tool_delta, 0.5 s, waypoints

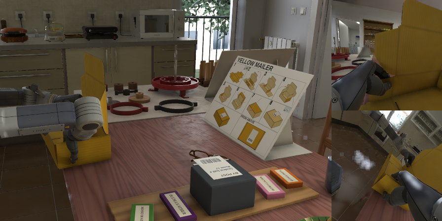R -267 444 939, -8 98 17, -46 -19 87, 18, tips 16 45 122, 21 78 125, 4 78 125, -13 78 122, -27 89 109. L -290 407 1229, 65 59 -48, -75 47 -45, 0, tips 17 -41 124, 21 -55 126, 5 -51 124, -12 -49 122, -27 -50 109. Base. Camera 1219, 0 30 96, 100 -1 0

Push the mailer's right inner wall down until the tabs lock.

R500514503505501501503t500497500i500502500m500502500r500502500l500502499 L500500503501499500501t496478490i498524488m500509494r500500500l500499500 B500500500
